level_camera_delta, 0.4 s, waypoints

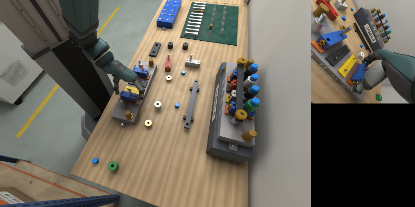R -124 460 314, -6 95 -29, 96 -2 -27, 80, tips 15 -1 124, 21 94 126, 4 94 125. Base. Camera 524, -4 86 50, 100 5 0

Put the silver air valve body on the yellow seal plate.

R515450509501497499500t500500500i500501500m500501500 B500500500
